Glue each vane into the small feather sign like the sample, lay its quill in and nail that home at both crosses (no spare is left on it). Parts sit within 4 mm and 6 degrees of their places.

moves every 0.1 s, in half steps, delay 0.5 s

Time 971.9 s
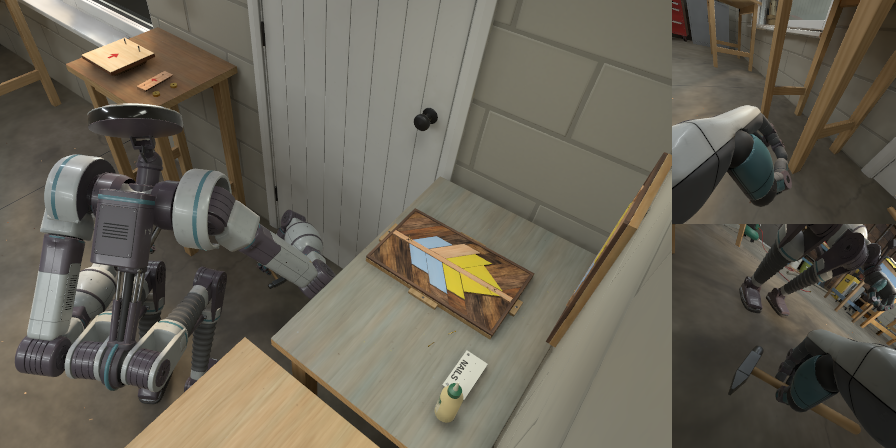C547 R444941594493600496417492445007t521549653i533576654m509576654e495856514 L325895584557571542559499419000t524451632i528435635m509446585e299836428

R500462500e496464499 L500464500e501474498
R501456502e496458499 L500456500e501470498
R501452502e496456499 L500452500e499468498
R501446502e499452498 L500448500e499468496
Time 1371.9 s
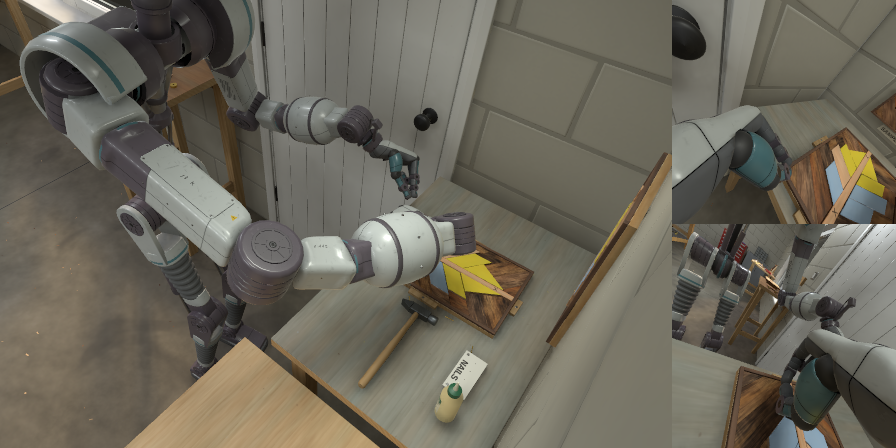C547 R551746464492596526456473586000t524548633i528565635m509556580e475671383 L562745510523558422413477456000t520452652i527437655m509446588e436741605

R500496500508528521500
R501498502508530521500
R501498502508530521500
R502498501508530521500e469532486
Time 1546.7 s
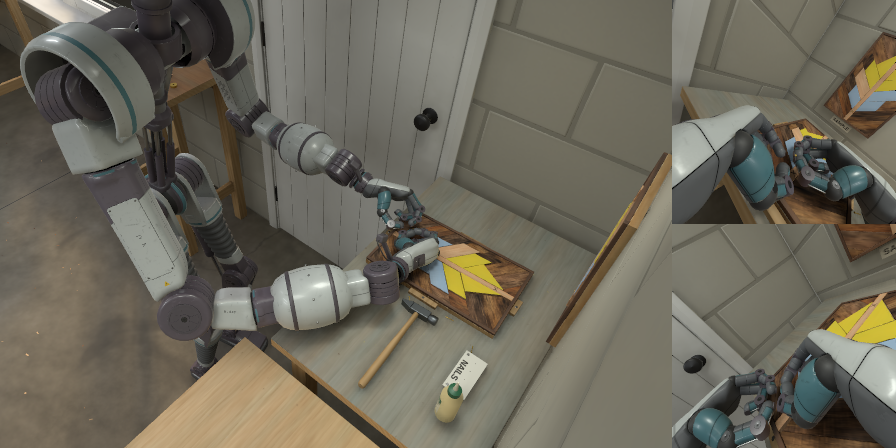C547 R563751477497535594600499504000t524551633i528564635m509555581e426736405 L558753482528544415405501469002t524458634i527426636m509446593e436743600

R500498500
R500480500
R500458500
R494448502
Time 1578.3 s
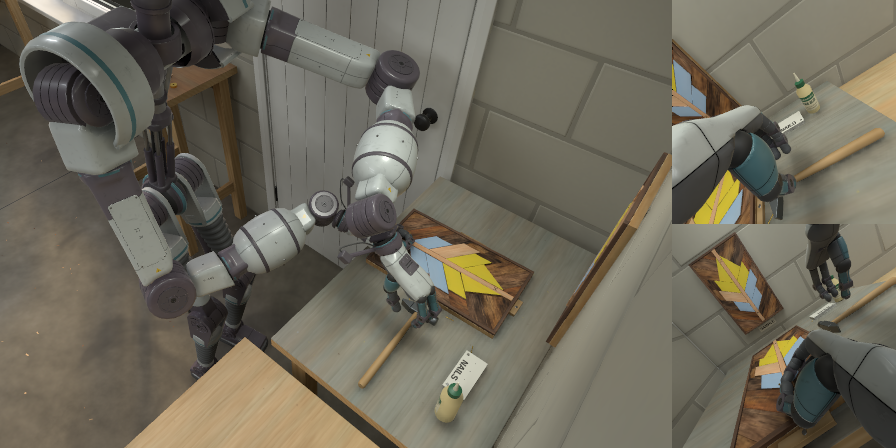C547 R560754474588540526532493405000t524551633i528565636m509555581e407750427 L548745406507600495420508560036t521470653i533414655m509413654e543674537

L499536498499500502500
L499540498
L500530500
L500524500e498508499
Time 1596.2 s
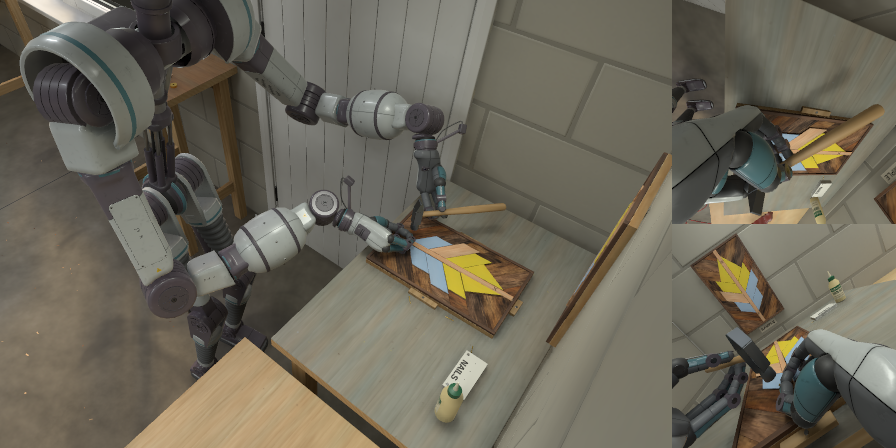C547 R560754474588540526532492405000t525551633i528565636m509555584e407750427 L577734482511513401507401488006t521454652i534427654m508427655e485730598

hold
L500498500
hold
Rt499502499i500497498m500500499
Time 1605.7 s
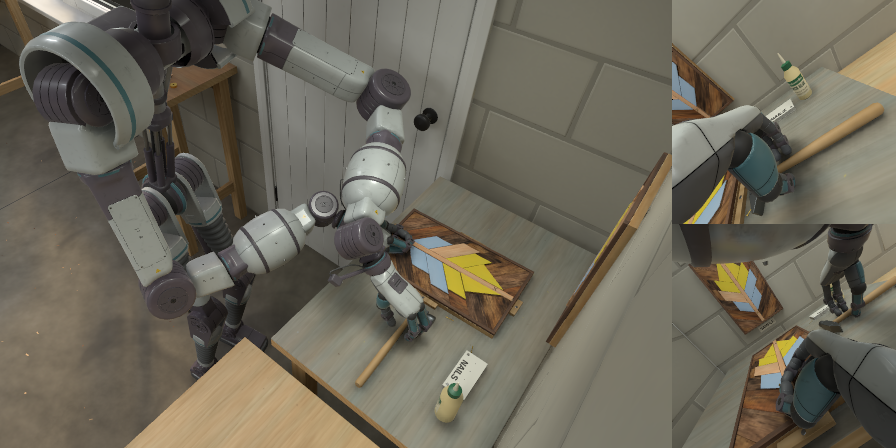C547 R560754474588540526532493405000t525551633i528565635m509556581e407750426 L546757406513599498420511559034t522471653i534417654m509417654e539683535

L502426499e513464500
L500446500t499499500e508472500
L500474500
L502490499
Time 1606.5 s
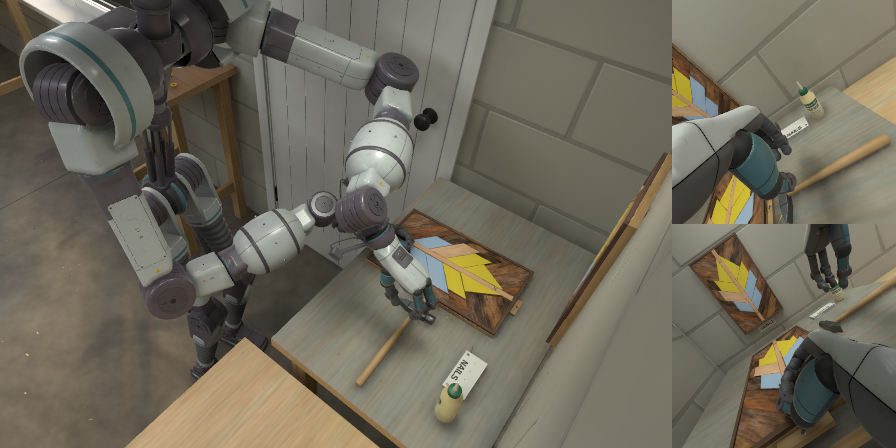C547 R560754474588540526532493405000t525551633i528565635m509556581e407749426 L546733406513599498420512559031t522468653i534417654m509417654e544671536

L500574500e489534497
L504578499e488534495
L502568499e489530497
L500552500500500500500
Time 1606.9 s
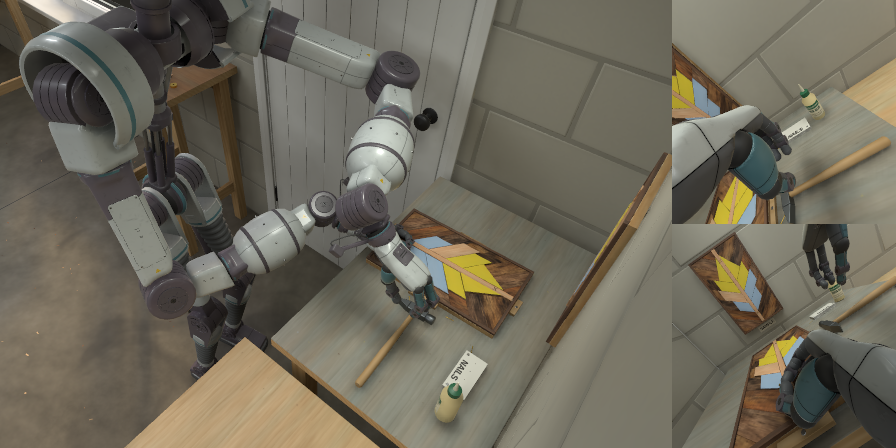C547 R560754474588540526532493405000t525551633i528565635m509556581e407749426 L546733406513599498420512559030t521467653i534417654m509417654e544672536

L500530500
L500522500
L500518500
L500518500
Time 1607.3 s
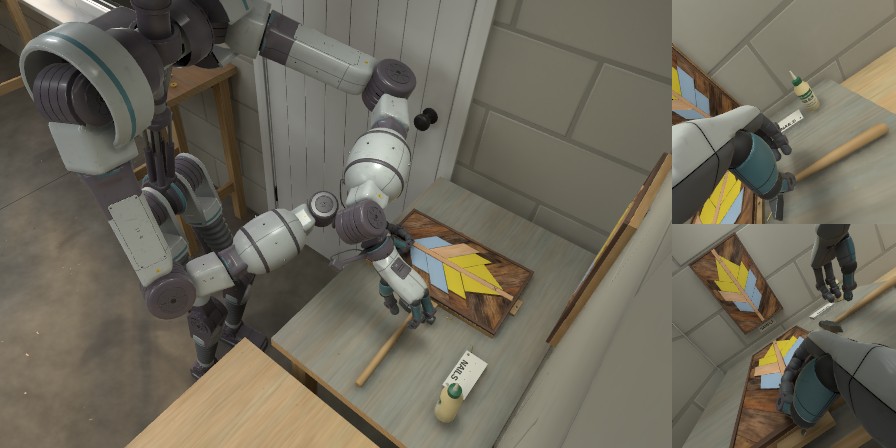C547 R560754474588540526532493405000t525551633i528565635m509556581e407750426 L547748406513599499420511559030t521467653i534417654m509416654e541680535

L500516500
L500514500
hold
L502508501t501497500i500502500m500503500
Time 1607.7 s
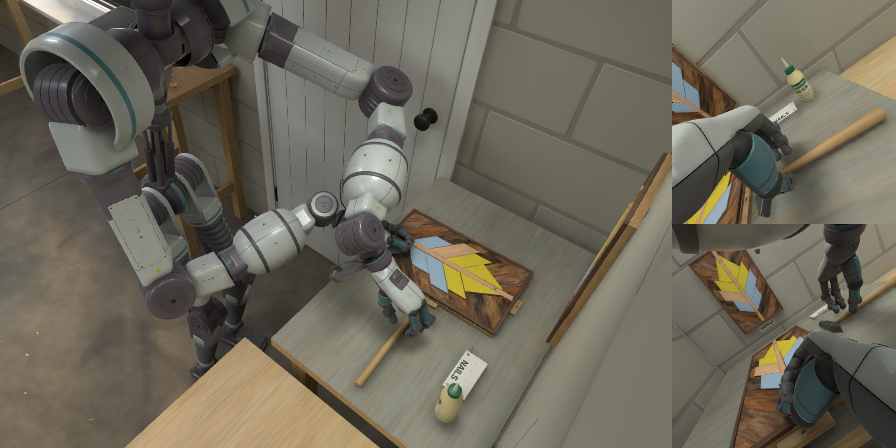C547 R560754474588540526532493405000t525551633i528565635m509556581e407750426 L546755406513599499420511559030t521467653i534417654m509416654e540682535

Lt501495500i500504500m500505500
Lm500505500
Lt501495500i500504500m500505500
Lt501495500i500504500m500505500
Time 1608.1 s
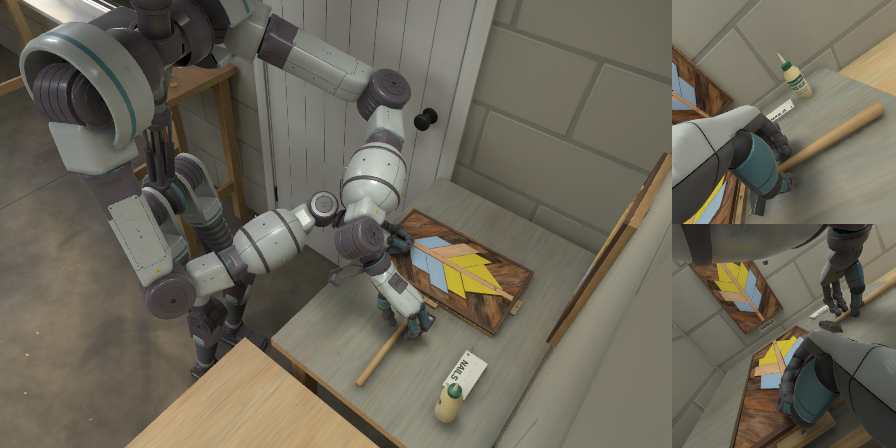C547 R560754474588540526532493405000t525551633i528565635m509556581e407749426 L546757406513599498420511559030t521467653i534417654m509416654e539684535

Lt501495500i500504500m500505500
Lt501494500i500504500m500505500
Lt501494500i500504500m500501500
Lt500494499i500502500m500499499
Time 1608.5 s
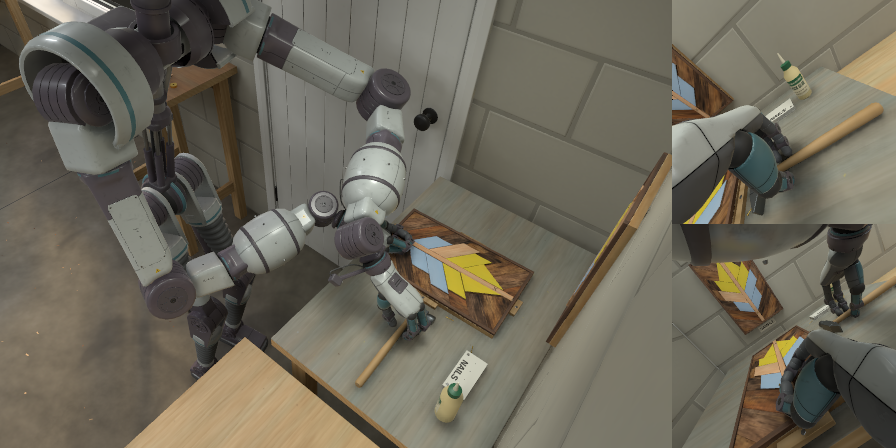C547 R560754474588540526532493405000t525551633i528565635m509556581e407750426 L546757406512599499420511559023t521465653i534421654m509422654e539684535

Lt500493500i500499500m500499500
Lt500496500
Lt502487496i499507498m500506498
Lt504475489i497515495m499513494
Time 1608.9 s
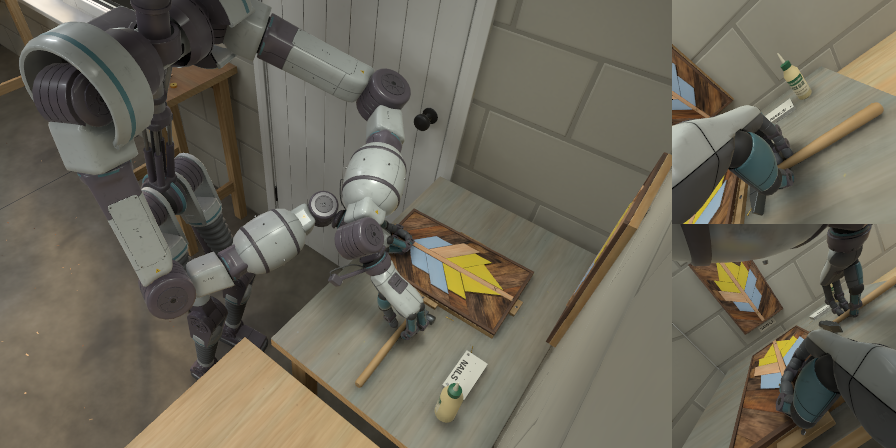C547 R560754474588540526532493405000t525551633i528565635m509556581e407750426 L546757406512599499420511559014t521460654i534425655m509427655e539684535

Lt505465483i496520492m498518491
Lt505466484i497518493m498516492
hold
Li497518493
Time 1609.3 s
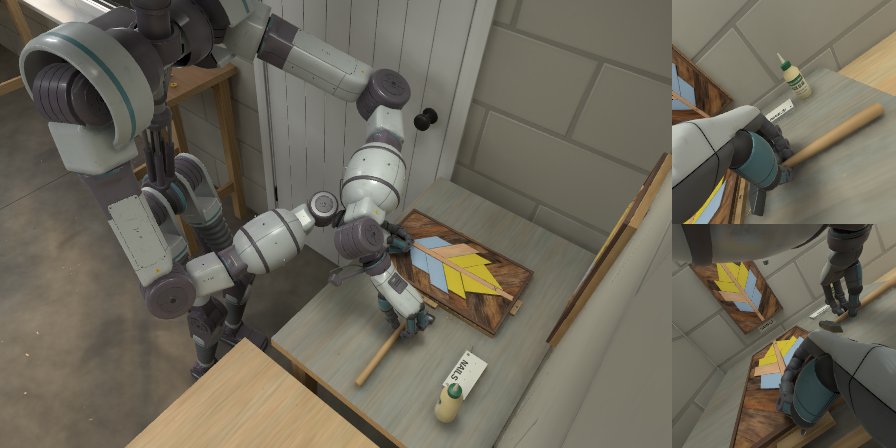C547 R560754474588540526532493405000t525551633i528565635m509556581e407750426 L546757406512599499420511559011t521457654i534425655m509426655e539684535

Li497518493
hold
hold
L502494499
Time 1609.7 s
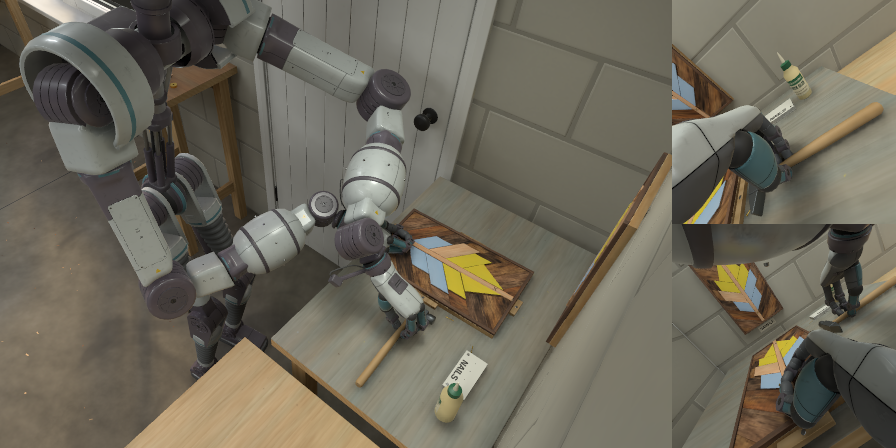C547 R560754474588540526532493405000t525551633i528565635m509556581e407750426 L546757406513599498420511559006t520454652i533428654m508428654e539684535

L502484499
L502476499
L500470500e508480500
L498452501e513470500
L500432500e513464502
L500412500e515456502
L500402500e517452501
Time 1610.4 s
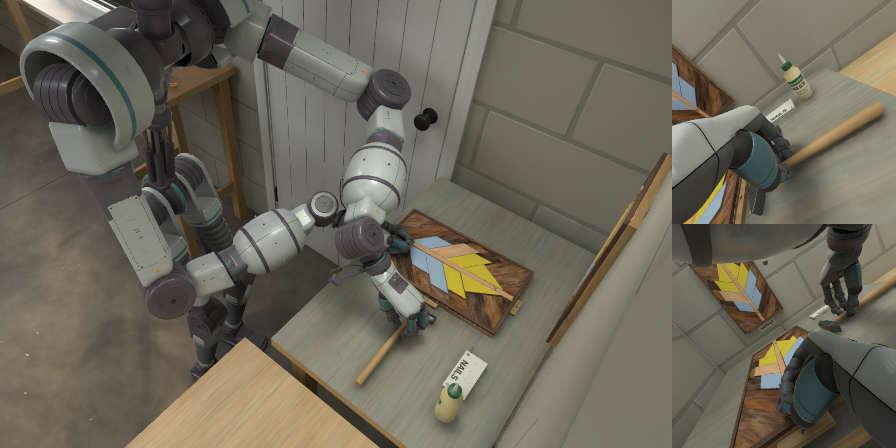C547 R560754474588540526532493405000t525551633i528565635m509556581e407750426 L547756406513599499420511559006t521454652i534428654m508428654e540683535

L500416500e515458500
L500438500e510468499
L500466500
hold
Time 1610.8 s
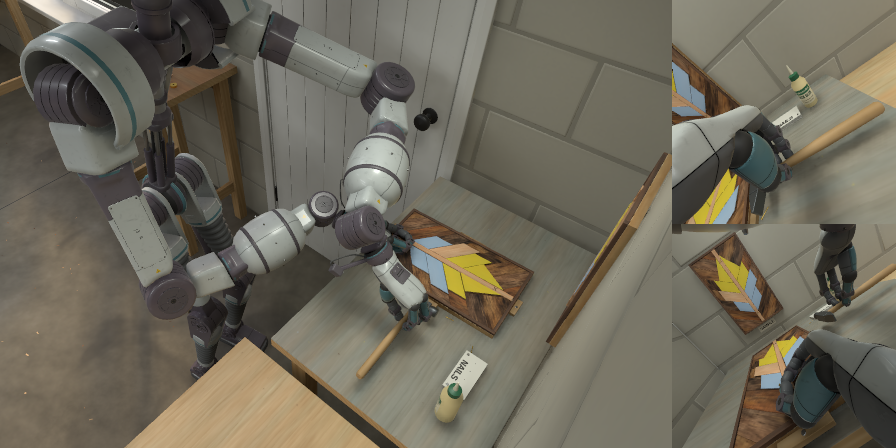C547 R560754474588540526532493405000t525551633i528565635m509556581e407749426 L547744406513599498420512559006t521454652i534428654m508428654e542676536

hold
hold
hold
hold
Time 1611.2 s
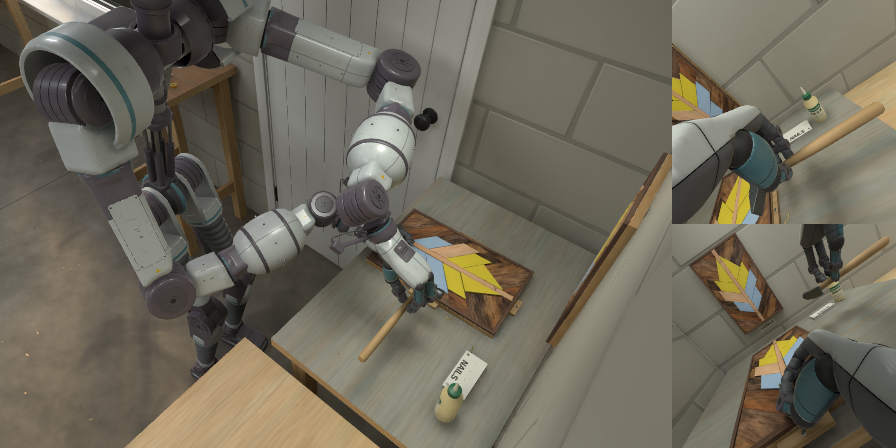C547 R560754474588540526532493405000t525551633i528565635m509556581e407749426 L546728406513599498420512559006t521454652i534428654m508428654e545669536

L501500502502496501500
L499502504503492503500t505467485i496519492
L498504507504488507500
L499506511507482508500
L500506513510478512500
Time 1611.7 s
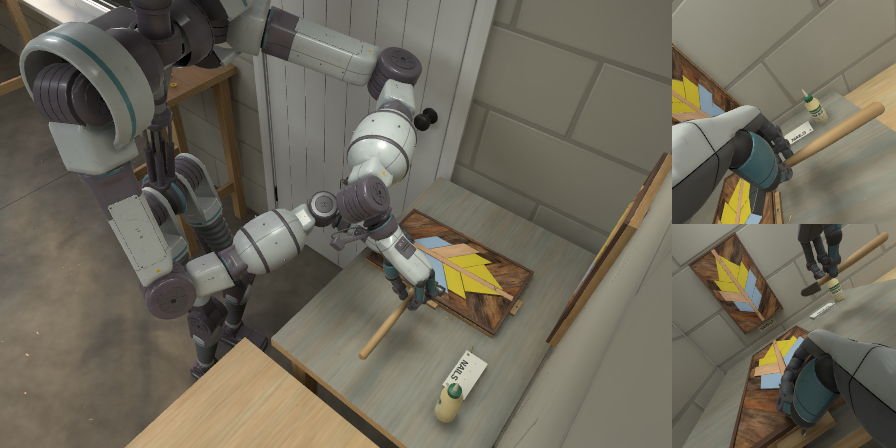C547 R560754474588540526532493405000t525551633i528565635m509556581e407749426 L547728406513599499420511559006t521454652i534428654m508428654e545669536

L501506516511472516500
L505504524512462519500
L511504530512452526500
L517502537512442534500
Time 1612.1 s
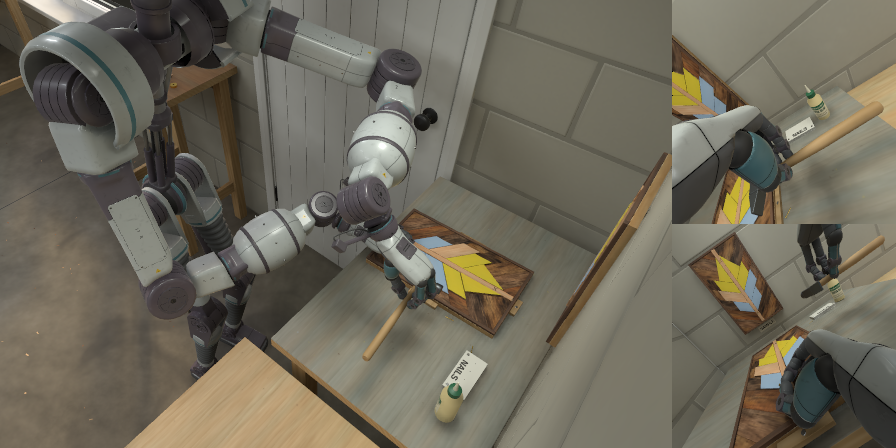C547 R560754474588540526532493405000t525551633i528565635m509556581e407749426 L546728408508600503415506552006t521454652i533428654m508428654e544670534

L524500547508432541500
L531500555503422545500e492532515
L537500562498418549500e494534535
L541498567490418549500e492540559
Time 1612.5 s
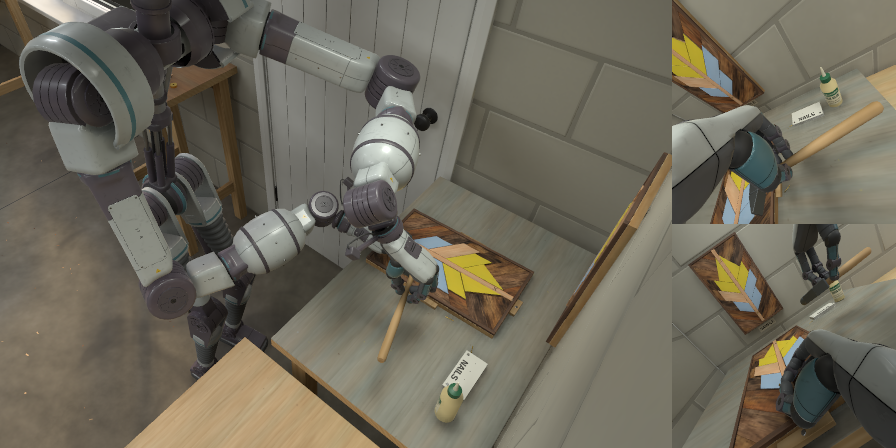C547 R560754474588540526532493405000t525551633i528565635m509556581e407749426 L546730413491599510404489527006t521454652i533428654m508428654e543672530

L544496572483420547500e489548581
L545496574477424542500e483550597
L543496573475432535500e479550604
L539496570473440529500t504467485m500515493
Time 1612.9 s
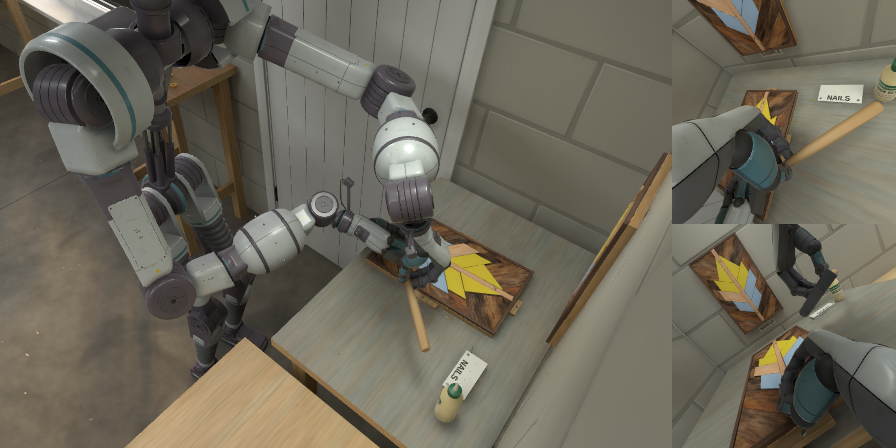C547 R560754474588540526532493405000t525551633i528565635m509556581e407750426 L551730423456590497413457475006t521454652i533428654m508428654e541679533

L536496566473446523500
L536494564474450518500
L531494564473456514500
L529496562474460512500
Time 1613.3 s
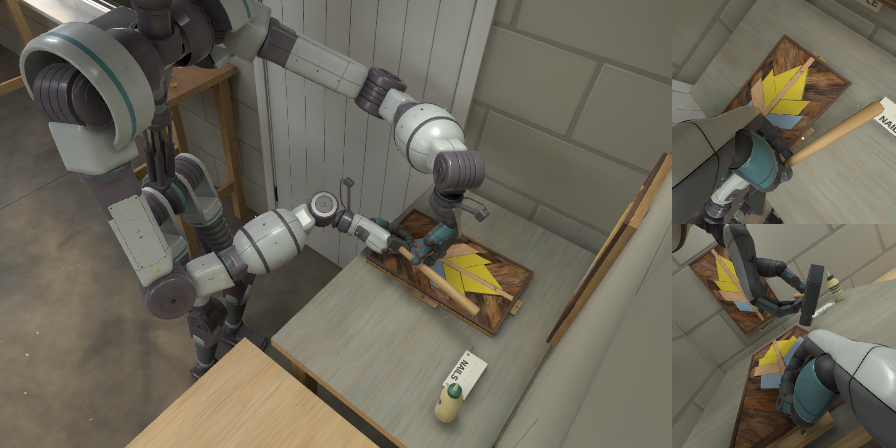C547 R560754474588540527532493405000t525551633i528565635m509556581e407749426 L559728437444570455455429446006t520454652i533428654m508428654e537690552

L528494560478464509500e456530582
L528492558479466506500e453526574
L525494557480470504500e454522570
L523492556482472503500
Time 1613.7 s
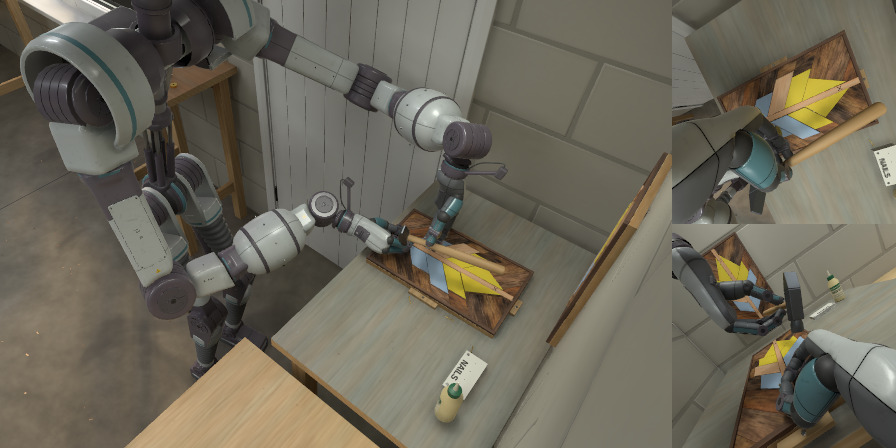C547 R560754474588540527532493406000t525551633i528565635m509556581e407750426 L567726449459550424486414451006t520454652i533428654m509428654e529699574

L522496552484474503500
L521494548484478501500
L518492545485480500500
L515492544487482500500e464510542
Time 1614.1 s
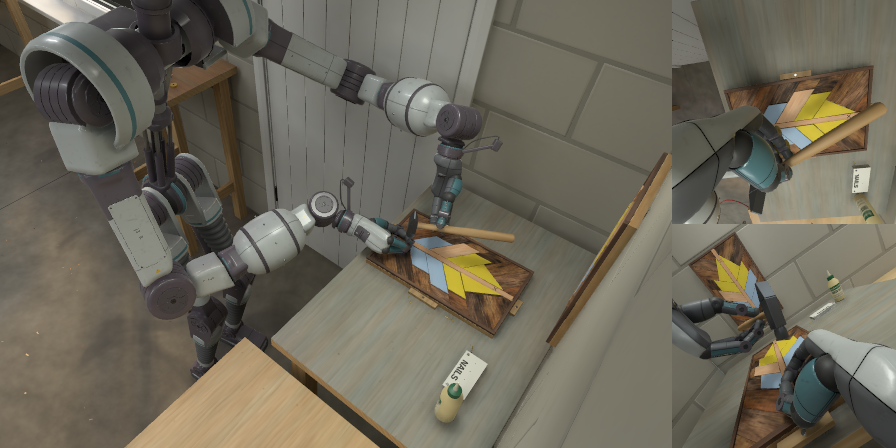C547 R560754474588540527532493406000t525551633i528565635m509556581e407749426 L574724461479535409501407464006t520454652i533428654m509428654e519704590

L514492540489484499500
L512494534492486500500
L511494530494488500500
L507496525494490500500
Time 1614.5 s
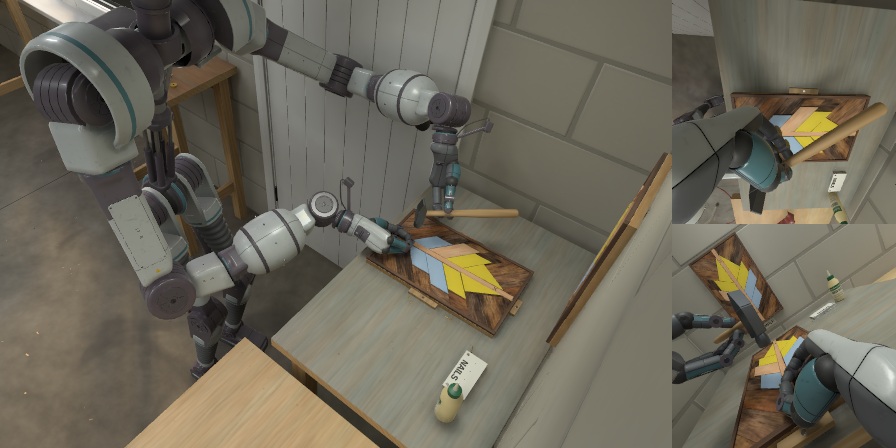C547 R560754474588540527532493406000t525551633i528565635m509556581e407749426 L579722472496525403507403475006t520454652i533428654m509428654e511706602

L506496521494492500500
L505498515
L505496509498498499500
hold
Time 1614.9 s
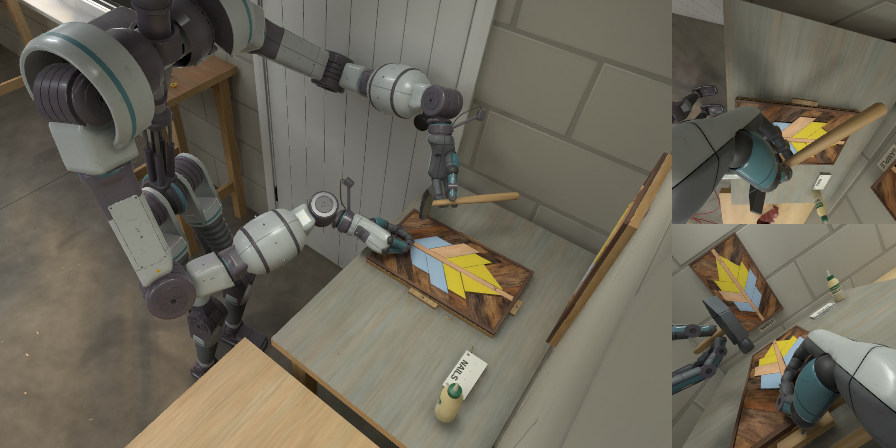C547 R560754474588540527532493405000t525551633i528565635m509556581e407750426 L582721480506519402509402482006t520454652i533428654m509428654e505707609

hold
hold
Le492518488
Le483540472
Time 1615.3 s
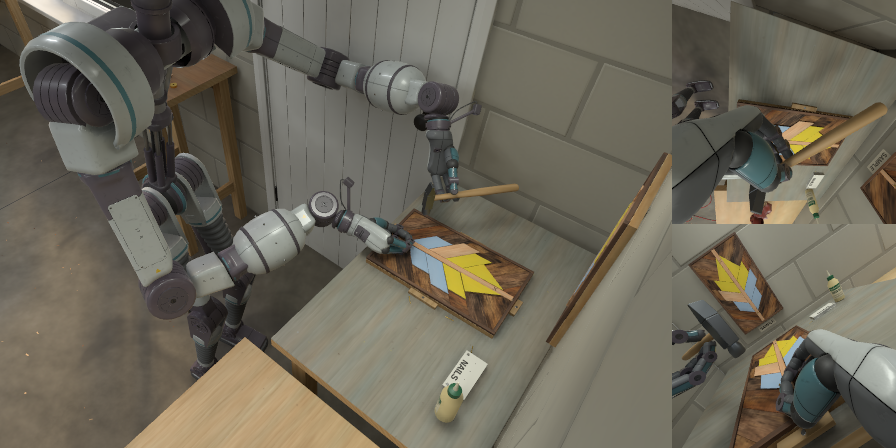C547 R560754474588540527532493405000t525551633i528565635m509556581e407750426 L583720483510515402509401486006t520454652i533428654m509428654e503707613

Le477552459
Le478554452
Le476554449
Le478552446
Le477550442
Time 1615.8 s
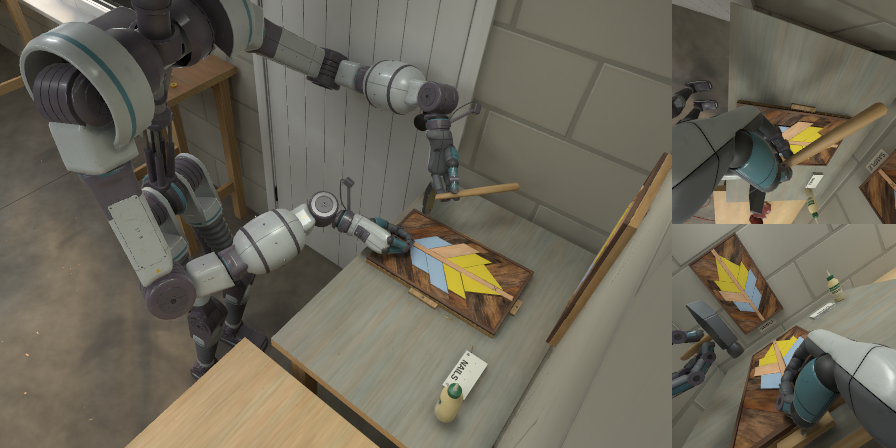C547 R560754474588540526532493405000t525551633i528565635m509556581e407750426 L583720483510515402509401486006t520454652i533428654m509428654e501711610

Le477548438
Le479544435
Lt505468486i497520492e479542435
Le479538431
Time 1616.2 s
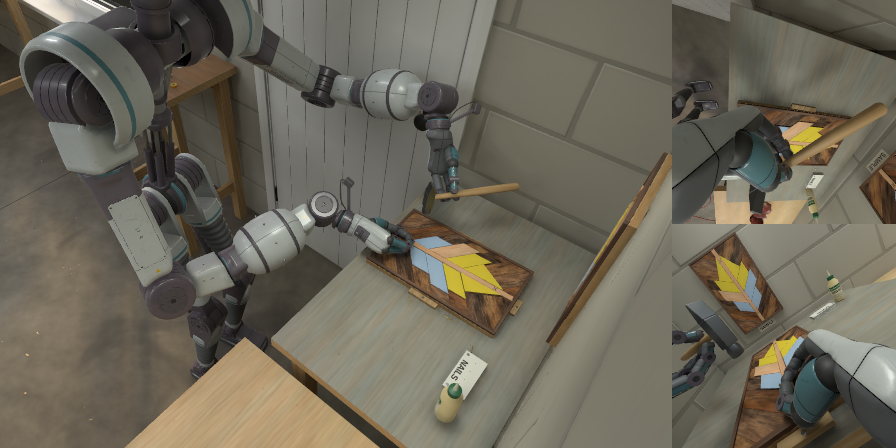C547 R560754474588540526532493405000t525551633i528565635m509556581e407750426 L583720483510515402509401486006t520454652i533428654m509428654e496722599

Le481536428
Le483530428
Le488522445
hold
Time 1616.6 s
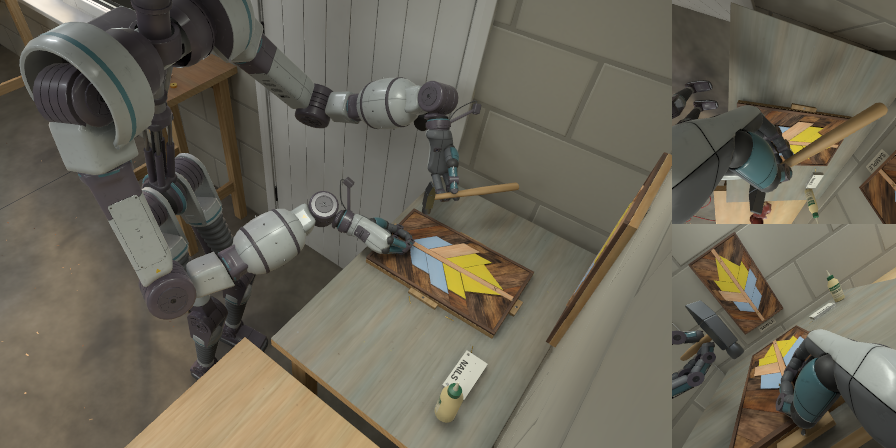C547 R560754474588540526532493405000t525551633i528565635m509556581e407750426 L583720484510515402509401486006t520454652i533428654m509428654e491731586

hold
hold
L493516498
L485536498
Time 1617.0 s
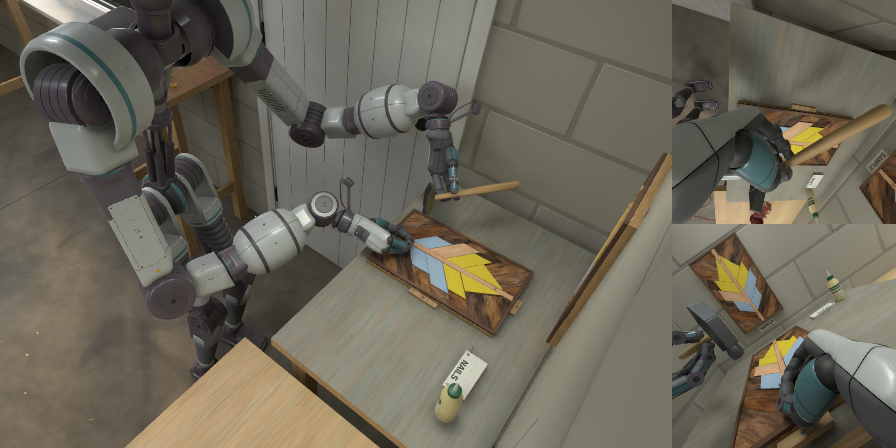C547 R560754474588540526532493405000t525551633i528565635m509556581e407750426 L583720483510515402509401486006t520454652i534429654m509427654e488738573

L480550497
L480550497498498501500
L482544497
L485532498
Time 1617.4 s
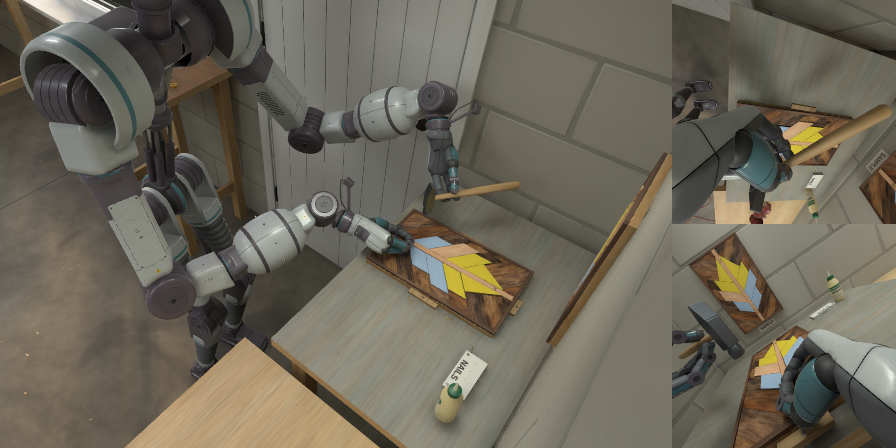C547 R560754474588540526532493405000t525551633i528565635m509556581e407750426 L583720483510515402509401486006t520454652i534429654m509427654e487738572

L494516500
hold
L500500500
hold
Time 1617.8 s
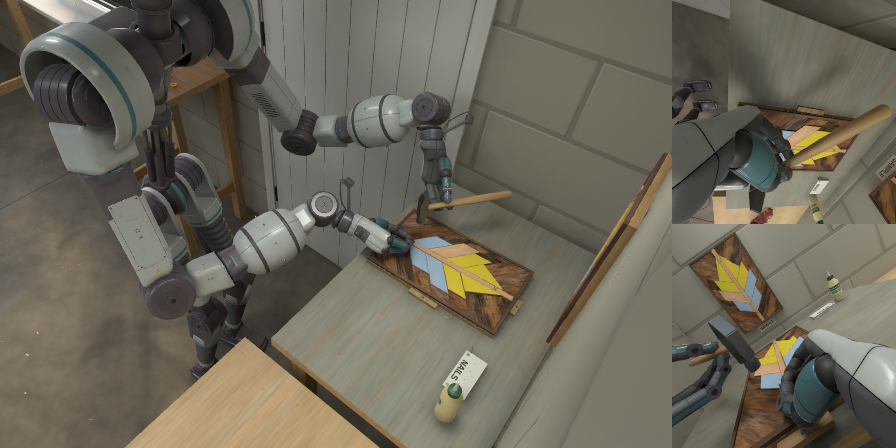C547 R560754474588540526532493405000t525551633i528565635m509556581e407750426 L579731483511515402509401486006t520454652i534429654m509427654e479742573

L498500501
L493504504
L488510508
L491514505
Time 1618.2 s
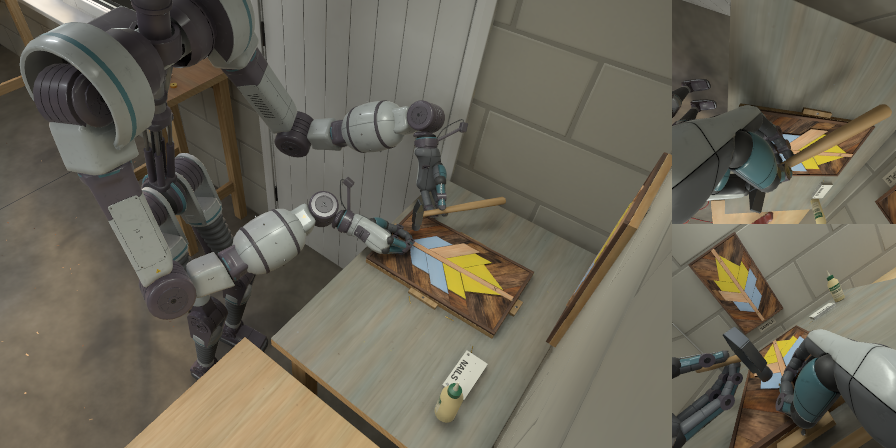C547 R560754474588540526532493405000t525551633i528565635m509556581e407750426 L577734482511515402509401486006t520454652i534429654m509427654e478743573

L496514501
L500514500
L500510500
L500508500
hold
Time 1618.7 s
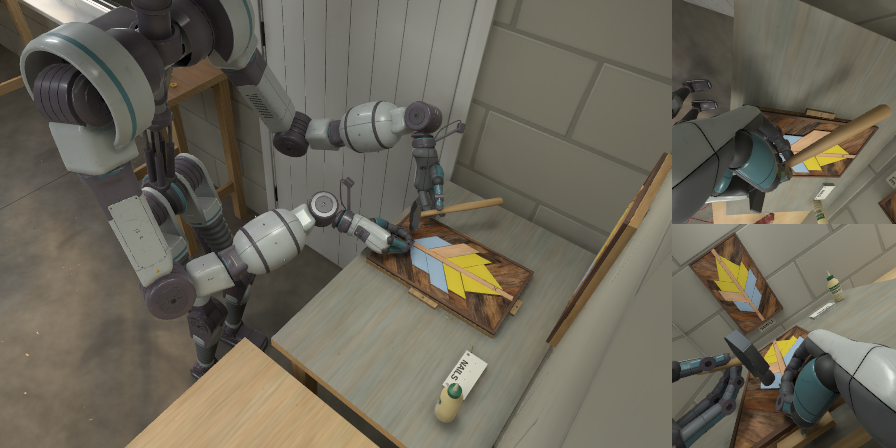C547 R560754474588540526532493405000t525551633i528565635m509556581e407750426 L576736483511515402509401486006t520454652i534429654m509427654e475743574

L502502499t506468486i496520491m499516492
hold
L500500500
hold
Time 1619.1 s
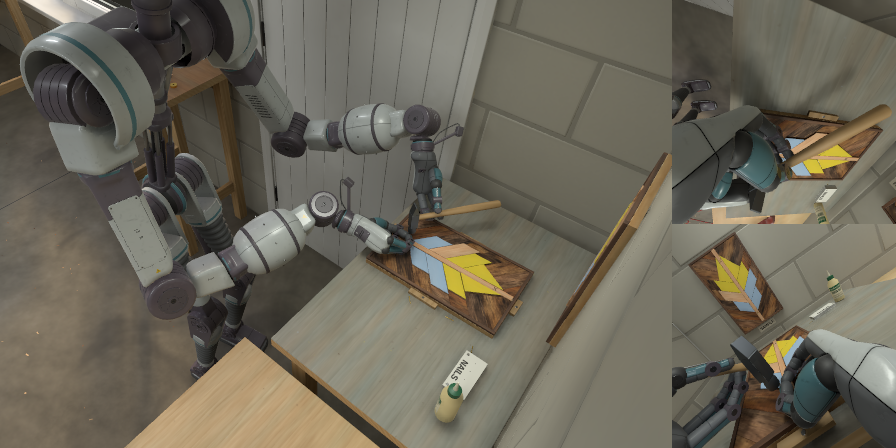C547 R560754474588540526532493405000t525551633i528565635m509556581e407750426 L575738483511515402509401486006t520454652i534429654m509427654e474744574

L500486500
L500410500
L499340498
L499370498
L498474501
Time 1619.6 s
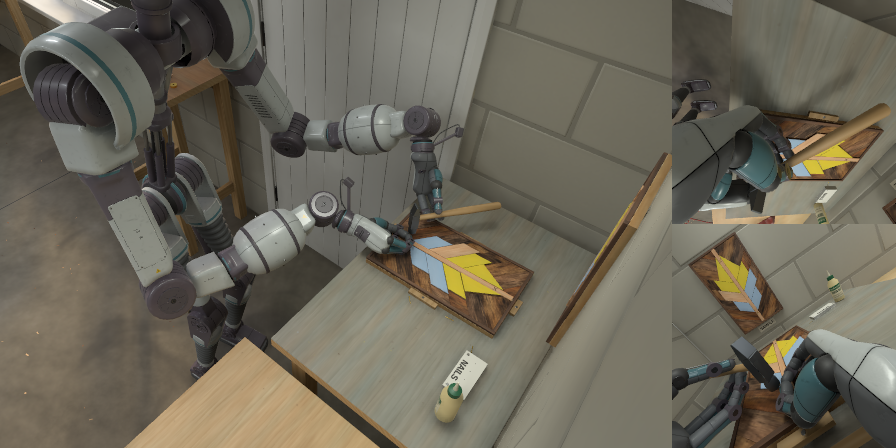C547 R560754474588540526532493405000t525551633i528565635m509556581e407750426 L576738483511515402509401486006t521455653i536429654m510428654e474744574

L500628500
L502734499
L498624501
Ri501496498 L499408502t503464484i495516494
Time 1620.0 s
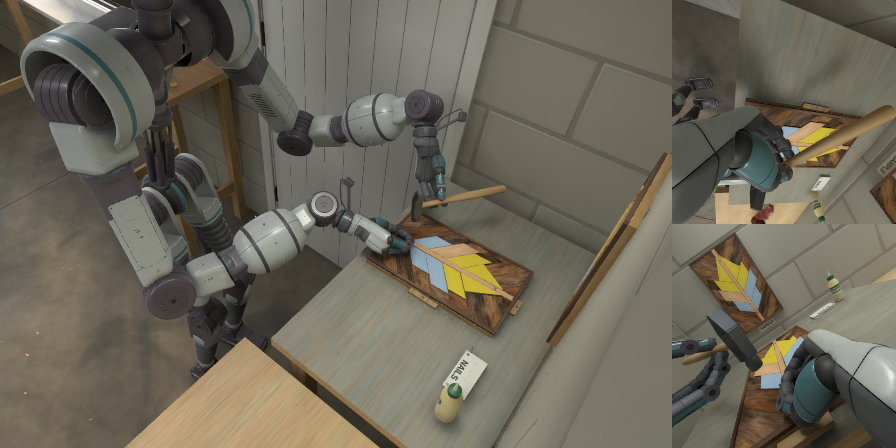C547 R560754474588540526532493405000t525551633i528565635m509556581e407749426 L576717483512514402509401487006t521455653i536429654m511427654e484739573

L499354498
L499430498t503466484i495516493m497515492
Rt499502499 L498516501
L502544501t506467485
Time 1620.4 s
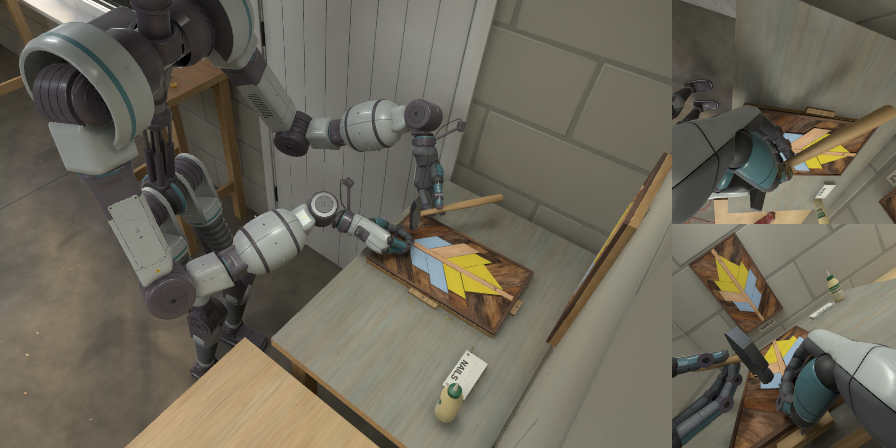C547 R559754474588540526532493405000t525551633i528565635m509556581e407750426 L575745483511514402510401487005t527456653i536427655m510435651e472745574

Rt499503499 L501544502500500500500t503480490i497513495m500507497
L500520500t503480491i497514495
Lt499512505i501498501m502492505
Lt499508505i501501501m502496505
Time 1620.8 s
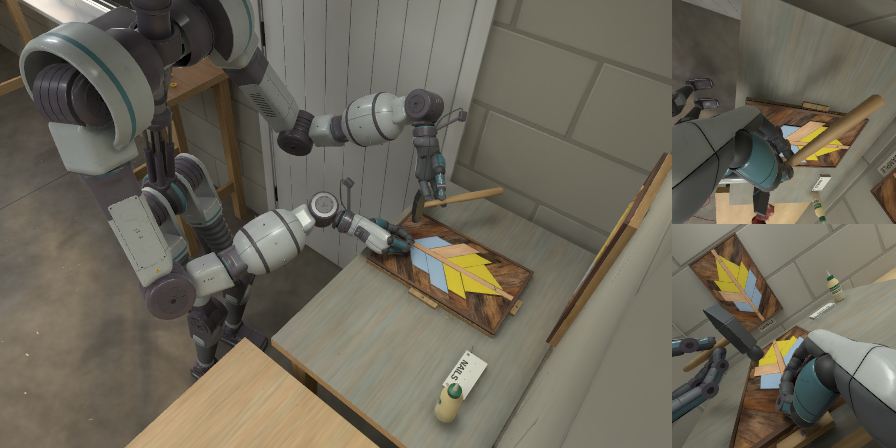C547 R560754474588540526532493405000t526551633i528565636m509556581e407750426 L575726483511515402509401486000t522450651i534429654m508431653e479742574

Li501502501m502498504
Li500503501m501502501
R500504500498500499500 Li500503500m500501500
R500504500495500497500 Lt501485495i498507497m499508496
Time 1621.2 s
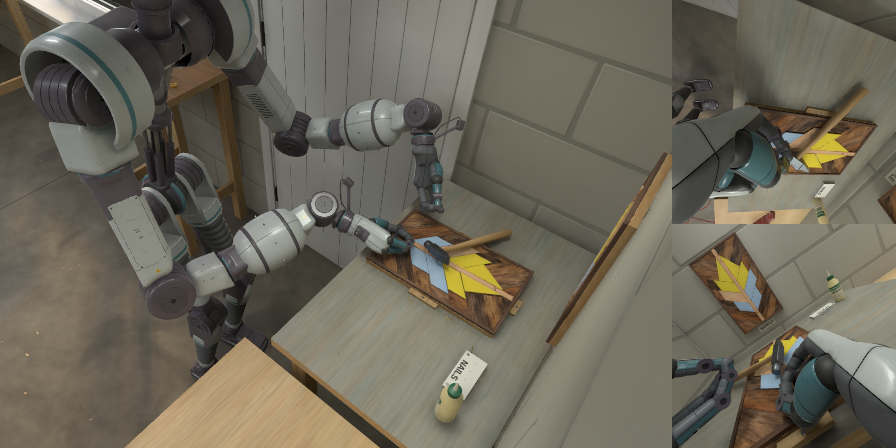C547 R560754474588540526532493405000t526551633i528565636m509556581e407750426 L575733483511515402509401486000t523441648i533431654m507438650e476743574

Lt503472488i497513494m498514493
Lt504469485i497514493m498515491
R500500500500500500500 Lt503477490i498510496m499511494
Lt501485494i499506498m499507497
